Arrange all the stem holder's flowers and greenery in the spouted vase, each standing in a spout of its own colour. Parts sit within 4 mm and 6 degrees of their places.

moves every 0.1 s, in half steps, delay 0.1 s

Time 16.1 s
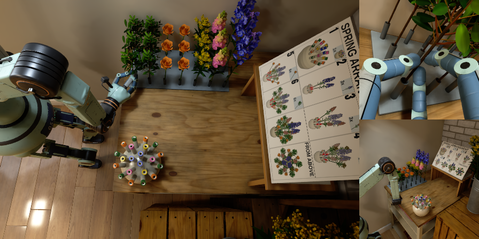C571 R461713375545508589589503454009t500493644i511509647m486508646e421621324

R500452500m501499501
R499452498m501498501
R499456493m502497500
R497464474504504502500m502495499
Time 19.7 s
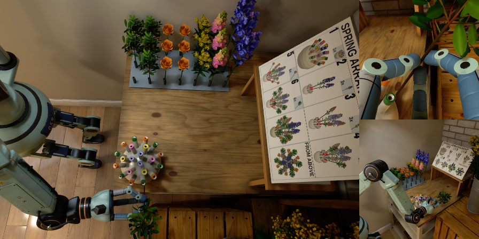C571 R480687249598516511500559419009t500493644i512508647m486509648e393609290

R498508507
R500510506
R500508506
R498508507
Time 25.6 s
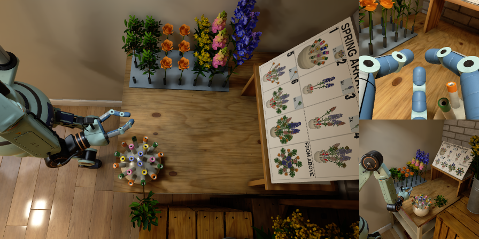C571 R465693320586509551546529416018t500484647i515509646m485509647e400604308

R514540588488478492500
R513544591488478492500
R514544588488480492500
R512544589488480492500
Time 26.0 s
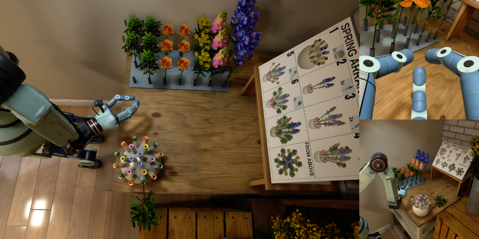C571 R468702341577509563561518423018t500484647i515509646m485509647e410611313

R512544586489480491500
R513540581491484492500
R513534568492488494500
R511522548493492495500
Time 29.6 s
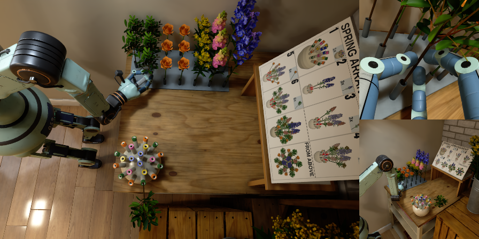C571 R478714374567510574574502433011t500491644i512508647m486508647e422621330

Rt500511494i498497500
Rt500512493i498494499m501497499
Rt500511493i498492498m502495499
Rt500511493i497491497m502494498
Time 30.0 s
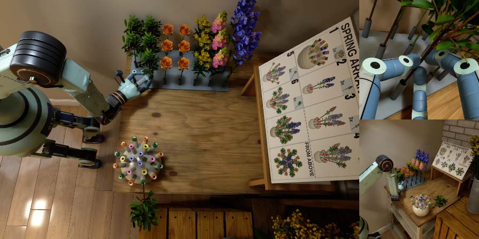C571 R478714375567510574574502433009t500494643i512509648m486509647e422621330

Rm502493497
hold
hold
hold
R500498500
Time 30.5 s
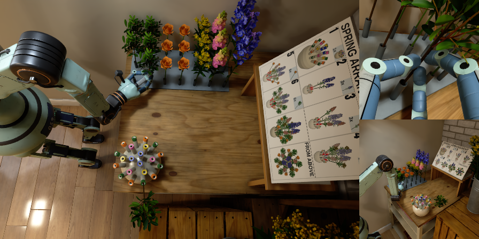C571 R478714374567510574574502433009t500494643i511509647m487509646e422621330

R500488500
R500474500
R500460500
R500452500m500498500
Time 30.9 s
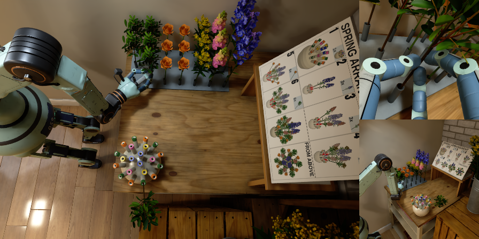C571 R478709375567510574574502433009t500494643i511509647m486509646e419617330

R500452500500502500500m501497501
R502458496m501496500
R506464485504508502500i498493498m502494500
R510468471507518502500m502492498
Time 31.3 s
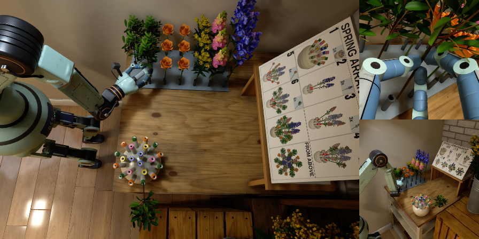C571 R479699373569510572572504431009t500494643i512508647m487510648e412609331

R512470458508526501500m503492497
R514472449510532502500
R515474440511534504500
R515476437511536504500
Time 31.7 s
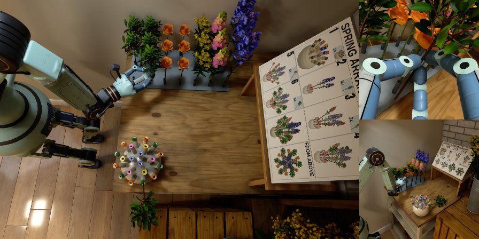C571 R482693362583507556555510417009t500494643i512509648m487510647e407605330

R515476437510536502500
R514478436510536502500
R513478434510536502500
R511480436510538502500
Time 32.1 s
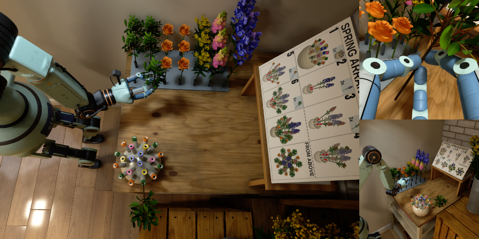C571 R486688347594506533531518407009t500494643i512509648m487510647e402601330

R508480435511538501500
R507480434513536503500
R506480432513536503500
R502480433511536501500
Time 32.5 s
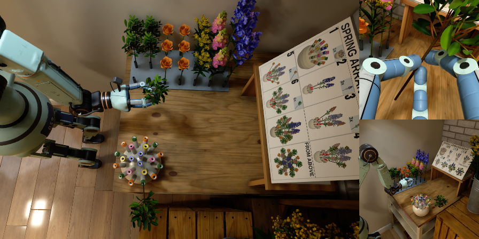C571 R487684332600506507505527404009t500494643i512509648m487510647e398598331

R497480432511536501500
R495482431511536501500
R490482432511538501500
R487484432513538503500
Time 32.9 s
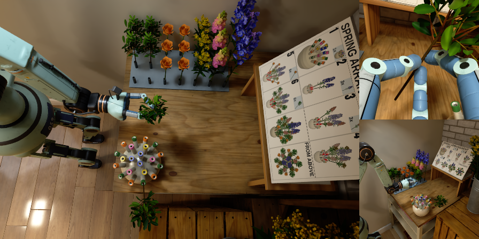C571 R486680316598507481480535408009t500494643i512509648m487510647e393594332

R483484433513536500500
R479484431513536500500
R476484431511536501500
R472486432511536501500
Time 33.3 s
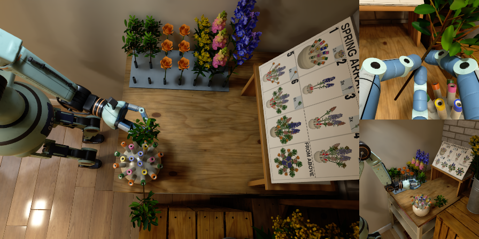C571 R482676300590510457457543420009t500494643i512509648m487510647e388592332

R467490433513536503500
R463492434513536503500
R460494437513536503500
R457498439513536503500
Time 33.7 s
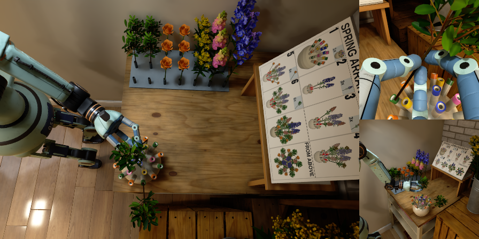C571 R473675285576516437438549439008t500494643i512509648m487510647e383589332

R454500439512536505500
R454504442512536505500
R452510446512536505500
R448514447514536507500
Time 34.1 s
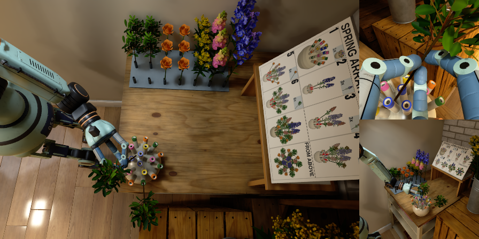C571 R462676272556525421423552462008t500494643i512509648m487510647e380588332

R446518448514534507500
R446522451514534507500
R450526459514532507500
R460526468514526507500
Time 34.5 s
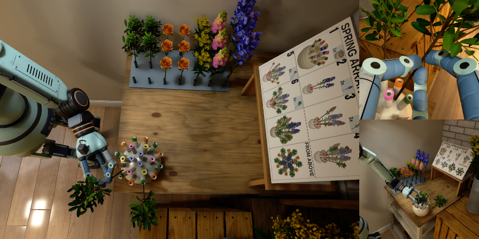C571 R450681262535536413415550487008t500494643i512509648m487510647e379588331

R474524478509518505500
R487518488505512503500
R495510494
R499504498
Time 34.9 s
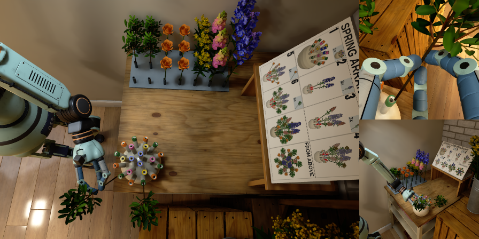C571 R446685258525541412413548498008t500494643i512509648m487510647e382589330

hold
hold
hold
R503502500499502498500
R505504503497504497500
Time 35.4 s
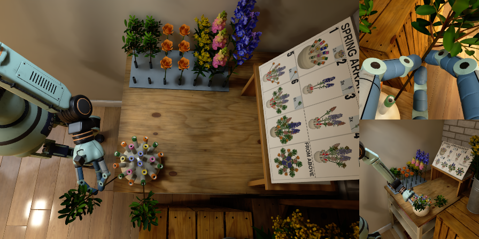C571 R446685258525541412413549498008t500494643i512509648m487510647e382589330

R507506505496504495500
R504508505496504495500
R504508505
R507508505499502498500
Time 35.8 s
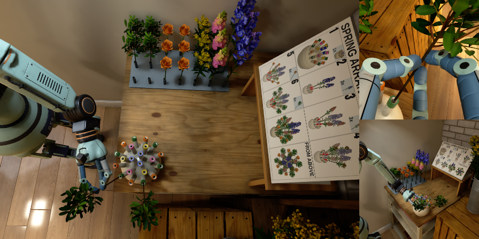C571 R447687259524538411414551499008t500494643i512509648m487510647e386591329

R505508503
R504510505
R504510505
R504508505
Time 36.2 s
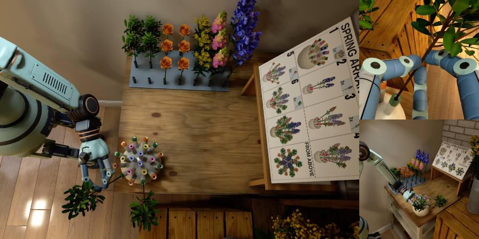C571 R448689260523538410414552500008t500494643i512509648m487510647e388592329

R505508503
R507510505
R505510506
R504508505
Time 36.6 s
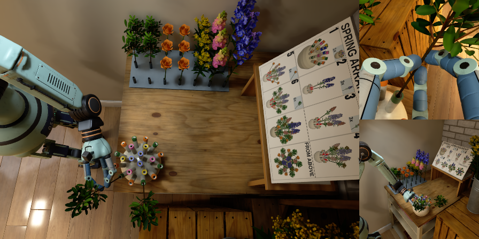C571 R450691261523538410414551500008t500494643i512509648m487510647e390593329

R504508505
R505508503
R505508503
R504508505
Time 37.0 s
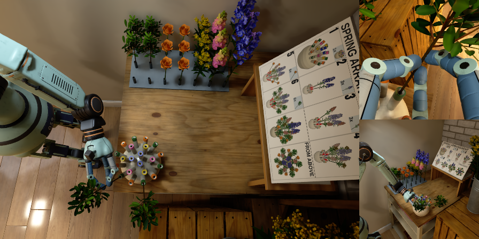C571 R451692262523538410414551500008t500494643i512509648m487510647e392594329

R505508506
R507508505
R505510503
R504510505
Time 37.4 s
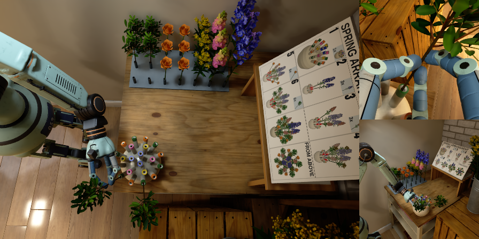C571 R452694263523538410414551500008t500494643i512509648m487510647e394595329

R504510505
R504508505
R504508505
R504508505
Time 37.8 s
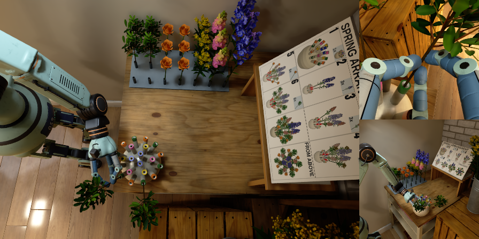C571 R453696264523538410414551500009t500495643i512509648m487510647e396597329

R505510503
R500498500
hold
hold
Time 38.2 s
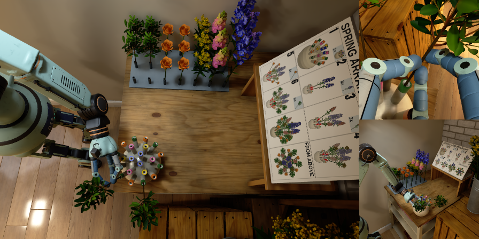C571 R453696264523538410414552500009t500495642i513509648m488510647e396597329

hold
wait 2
R499500498t500505497i498496499m501496499
R499502498t500499500i500499500m501500500
Rt500498500i502501500m498501500
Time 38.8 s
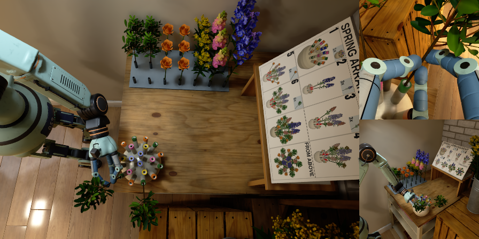C571 R453696264523538410414551500010t500494643i513510649m488510647e396597329

Rt500497500i503501500m497501500
hold
hold
hold
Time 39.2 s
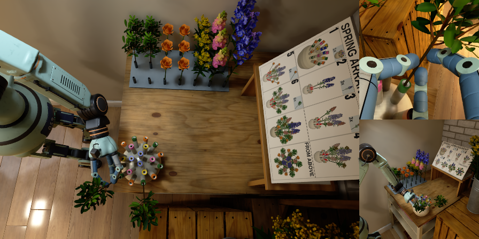C571 R453696264523538410414551500015t500491643i516511648m485511647e396597329

Rt500497501i500500499m500499499
R498496507t500495503i500499499m501498500
R494492515t500494503i499498499m500498500
R493488529500498500500
R497482539498494501500i499499499
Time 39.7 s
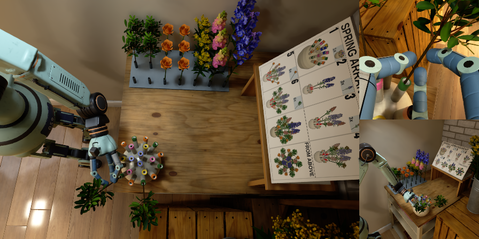C571 R452695266523538410414551499017t500486645i516510648m485510647e394595331

R504480551494486502500t500498500m500499499
R514480564488478502500t500498501
R525482570486470502500
R531486571484468503500
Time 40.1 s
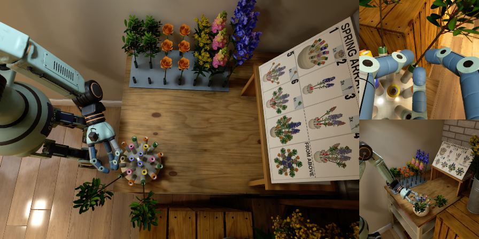C571 R454691279534533412415550485018t500484646i515509647m485509646e391593335

R537494568484466503500
R541500567483466501500
R543508566484466503500
R543512566486464502500
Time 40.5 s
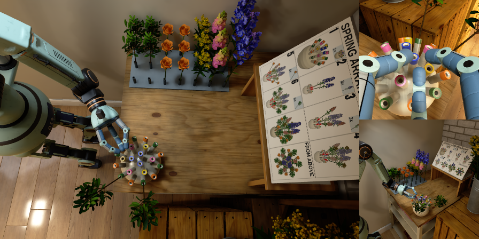C571 R462689294555523420421545459018t500483647i515509647m485509646e394595339

R541514565486464502500
R541516565487464503500
R540520563487464503500
R536522561488464502500
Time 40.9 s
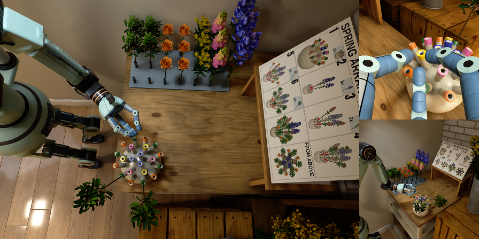C571 R472692309574517435434538435018t500483647i515509647m485509646e401600343

R532520560488464502500
R529522559487462503500
R525522558488462502500
R521520556488464502500
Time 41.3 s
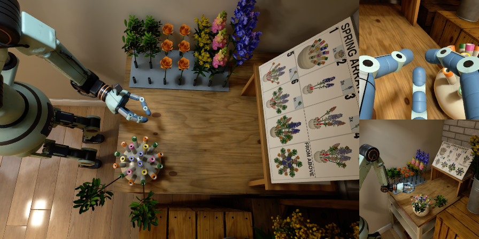C571 R479697323589513456454530417018t500483647i515509647m485509646e406604344

R517520554488464502500
R515518552487464500500
R512518552487462500500
R510518552489462499500
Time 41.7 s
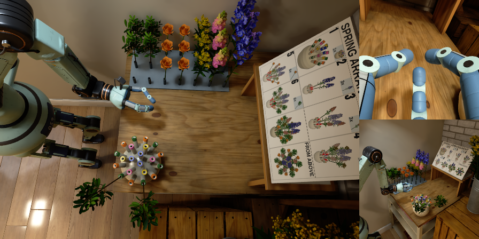C571 R483701336597511479477521405018t500483647i515509647m485509646e411608344

R506520550490464501500
R504520551489464499500
R501520551489462499500
R501520551490462498500
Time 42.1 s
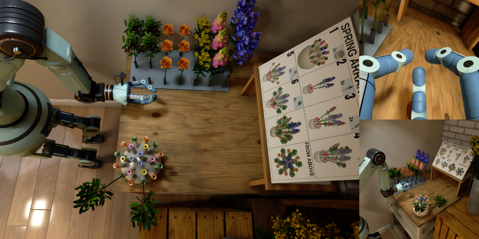C571 R484705349599510505504513401018t500483647i515509647m485509646e415613342

R501520548490462498500
R501522548489462499500
R500522544489464499500
R501520541490468498500
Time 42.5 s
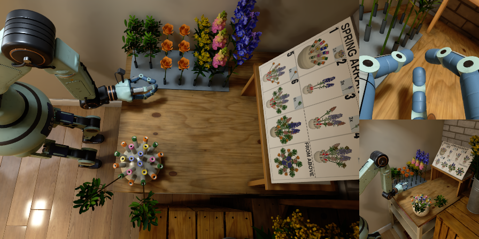C571 R484710360594510531531505405018t500483647i515509647m485509646e419617339

R504516533492474496500
R510510521493484498500
R510506512497492500500
R505502506498496501500
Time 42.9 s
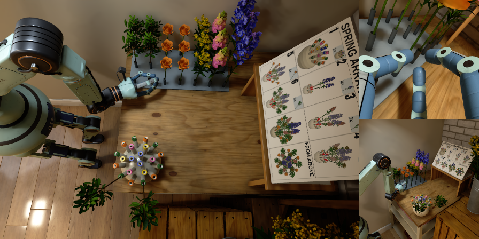C571 R485713367589511545545500411018t500483647i515509647m485509646e421620338

hold
hold
hold
R504500502
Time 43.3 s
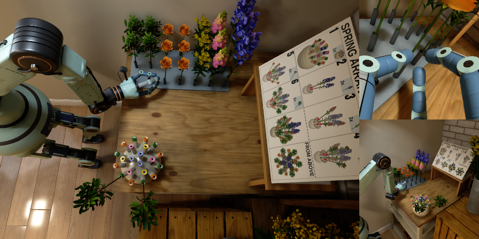C571 R485713368588511546546500411018t500483647i515509647m485509646e421619337

R512500505502500499500
R522502510503500500500
R530502514504500502500
R534502516
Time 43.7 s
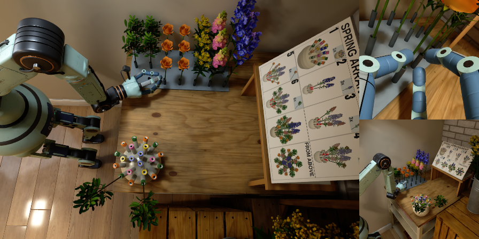C571 R490713370588511546547501412018t500483647i515509647m485509646e422620339

R533502514503500500500
R525502511
R515502508
hold
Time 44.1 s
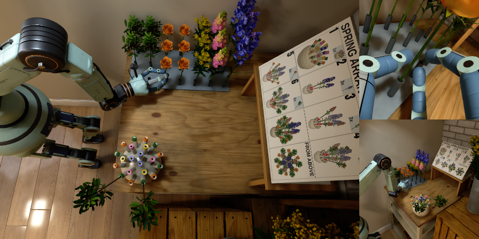C571 R495714372588510547547503412018t500483647i515509647m485509646e423622340

R503500500
hold
hold
R497500503
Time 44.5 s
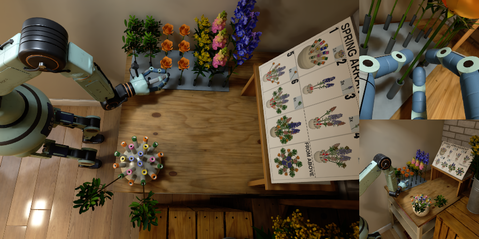C571 R495714372588510547547503412018t500483647i515509647m485509646e423622340

R495498507
R497498505
hold
hold
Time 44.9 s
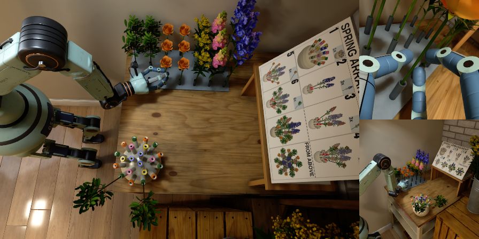C571 R495713373588510547547502412018t500483647i515509647m485509646e423622341

Rt500505500i497498500m501499500
Rt500510496
Rt500511496
Rt500511495
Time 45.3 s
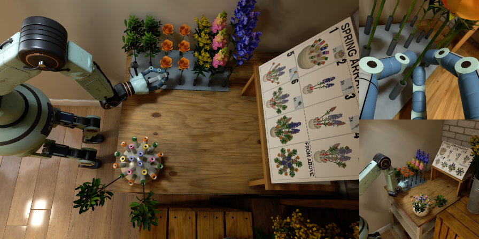C571 R495714373588510547547502412012t500490645i512508647m486508646e423622341

Rt500510495i498498499m501499500
Rt500511495i498495499m502498501
Rt500510494i498493498m502496500
Ri497491498m502495500
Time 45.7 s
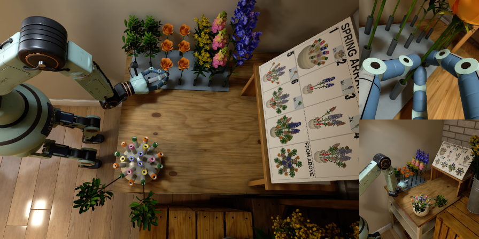C571 R494714373588510547547503412010t500494644i512510647m486509648e423622341

Ri496491496m502493498
hold
hold
R500500500
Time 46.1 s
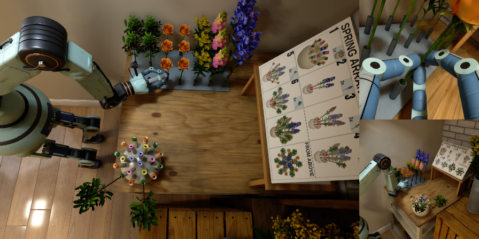C571 R495714373588510547547503412009t500493644i511509647m487508648e423622341

R498500501
R498490501
R500476500
R500462500
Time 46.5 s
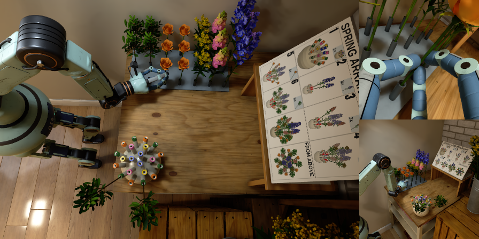C571 R494711373588510547547502412009t500493644i511509647m486509648e421620341

R500452500
R500454500
R500458497501502502500
R500464484503510503500
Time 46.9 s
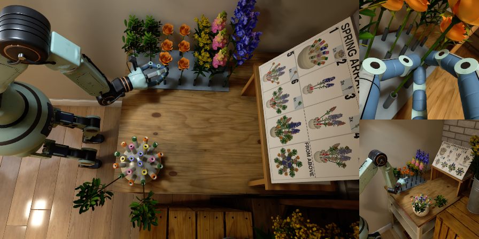C571 R495701373588510546546503411009t500493644i511509647m486509648e414611340

R497470471504518505500
R494470455504524505500
R491470442505530506500
R491472437506534508500
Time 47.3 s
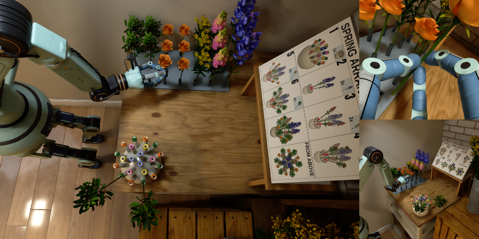C571 R494695363594513531530507405009t500493644i511509647m486509648e407604340

R492474434506536508500
R490474432506536508500
R489472431505538506500
R488474429504538507500
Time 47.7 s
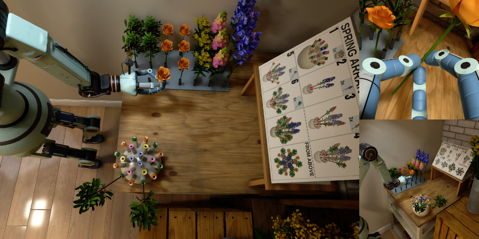C571 R492689348598517506503513401009t500493644i511509647m486509648e398597339

R489476431505536506500
R488474429506538508500
R485476429506538508500
R485478429507536505500
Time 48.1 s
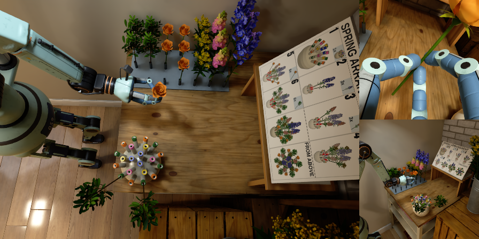C571 R489684332595523480476517404009t500493643i511509647m486509648e389592338

R485478429507536505500
R484478428508538506500
R482480429508538506500
R482482426508538506500
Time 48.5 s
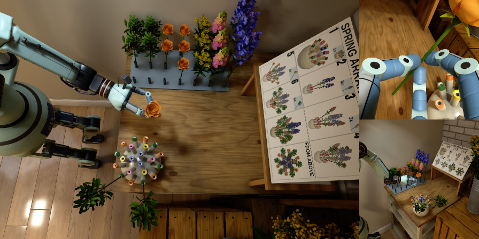C571 R485679315586528457451521415009t500493643i511509647m486509648e383589337

R482482426508536506500
R482484426507536505500
R481486425505536506500
R478486424508536506500
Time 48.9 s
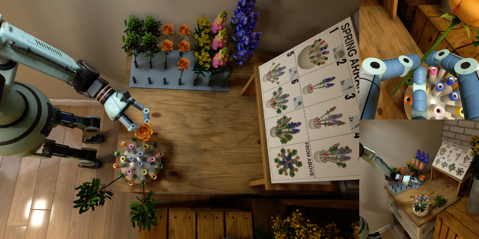C571 R480676298571534438430522432009t500493643i511509647m486509648e380588336

R478486424509536508500
R478490424509536508500
R478494424509536508500
R477496423511536507500
